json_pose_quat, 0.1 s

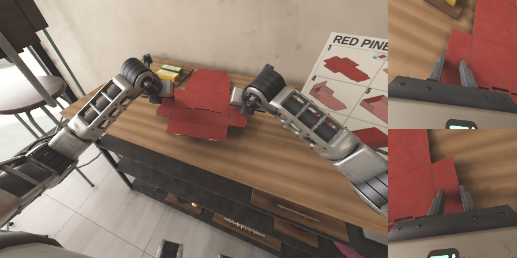R 575 -68 909, 64 6 -77, -3 -99 -10, 34. L 573 214 911, 65 -5 -76, 4 -99 10, 34. Base. Head 11 47. Camera 118 16 1253, 67 14 -73, 20 -98 0
{"right": {"position": [0.575, -0.068, 0.909], "rotation": [0.041, -0.940, 0.031, -0.338], "gripper": 0.034}, "left": {"position": [0.573, 0.214, 0.911], "rotation": [0.039, 0.938, 0.034, 0.343], "gripper": 0.034}, "base": [0.000, 0.000, 0.000], "head": [0.200, 0.819]}

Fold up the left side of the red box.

{"right": {"position": [0.572, -0.054, 0.910], "rotation": [0.060, -0.938, 0.019, -0.340], "gripper": 0.028}, "left": {"position": [0.572, 0.199, 0.910], "rotation": [0.059, 0.938, 0.023, 0.340], "gripper": 0.028}}
